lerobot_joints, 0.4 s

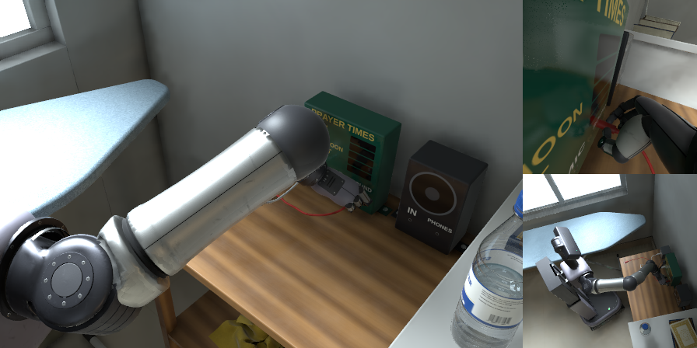R joints 123 39 25 93 71 75 0, 552 -380 806, 53 -26 -81, -44 -90 0, 1, tips 13 30 90, 15 49 93, 5 38 53, -9 36 47. Torso joints 644. Base. Camera -207 -471 1473, 73 27 -63, 34 -94 -1
{"j1.pos": 123.0, "j2.pos": 39.4, "j3.pos": 24.6, "j4.pos": 92.8, "j5.pos": 70.7, "j6.pos": 75.0, "j7.pos": 0.3, "grip.pos": 1, "thumb_x.pos": 12.7, "thumb_y.pos": 29.8, "thumb_z.pos": 90.1, "index_x.pos": 15.3, "index_y.pos": 48.8, "index_z.pos": 93.1, "middle_x.pos": 5.2, "middle_y.pos": 37.6, "middle_z.pos": 53.0, "ring_x.pos": -8.5, "ring_y.pos": 36.5, "ring_z.pos": 47.2, "t1.pos": 643.9, "forward.pos": 0.0, "left.pos": 0.0, "turn_left.pos": 0.0}

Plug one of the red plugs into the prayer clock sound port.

{"j1.pos": 123.0, "j2.pos": 39.4, "j3.pos": 24.5, "j4.pos": 92.9, "j5.pos": 70.7, "j6.pos": 75.1, "j7.pos": 0.4, "grip.pos": 0, "thumb_x.pos": 17.7, "thumb_y.pos": 50.9, "thumb_z.pos": 76.1, "index_x.pos": 20.3, "index_y.pos": 27.8, "index_z.pos": 76.1, "middle_x.pos": 5.2, "middle_y.pos": 37.6, "middle_z.pos": 52.9, "ring_x.pos": -8.5, "ring_y.pos": 36.5, "ring_z.pos": 46.2, "t1.pos": 643.8, "forward.pos": 0.0, "left.pos": 0.0, "turn_left.pos": 0.0}
